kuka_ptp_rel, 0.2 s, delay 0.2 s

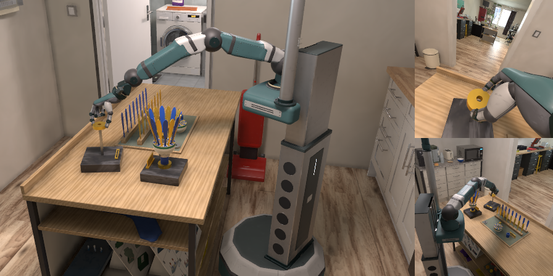R joints -52 66 55 15 38, 527 648 187, -16 39 -90, 92 38 0, 31, tips 15 14 124, 15 76 125, 6 45 63. Torso joints 730. Base. Camera -770 1526 882, 57 -69 -45, -76 -64 3

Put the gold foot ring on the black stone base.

PTP_REL {A1 0.01, A2 0.58, A3 -0.25, A4 -0.32, A5 0.00}
GRIP(15.7)
